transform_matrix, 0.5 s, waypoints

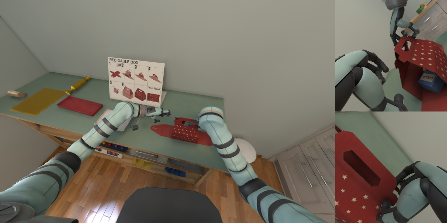R 462 -125 112, 0 0 -100, 99 -15 0, 18, tips 13 18 90, 14 60 91, 5 37 56. L 483 56 122, 16 -47 -87, -27 83 -49, 31, tips 13 -10 91, 13 -69 91, 5 -37 62. Base. Head 4 44. Camera 116 7 596, 66 6 -75, 8 -100 -1
right matrix: 0.153 0.988 0.002 0.462 0.988 -0.153 -0.001 -0.125 -0.001 0.002 -1.000 0.112; gripper: 0.018; thumb: 0.013 0.018 0.090; index: 0.014 0.060 0.091; middle: 0.005 0.037 0.056
left matrix: -0.949 -0.273 0.156 0.483 -0.314 0.827 -0.467 0.056 -0.002 -0.492 -0.870 0.122; gripper: 0.031; thumb: 0.013 -0.010 0.091; index: 0.013 -0.069 0.091; middle: 0.005 -0.037 0.062
base: 0.000 0.000 0.000
head: 0.077 0.761

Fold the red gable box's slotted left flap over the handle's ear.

right matrix: 0.145 0.989 -0.007 0.462 0.989 -0.145 -0.002 -0.126 -0.003 -0.006 -1.000 0.111; gripper: 0.000; thumb: 0.014 0.026 0.089; index: 0.015 0.053 0.089; middle: 0.005 0.038 0.054
left matrix: -0.939 -0.319 0.127 0.496 -0.343 0.868 -0.359 0.088 0.005 -0.381 -0.925 0.096; gripper: 0.030; thumb: 0.013 -0.009 0.091
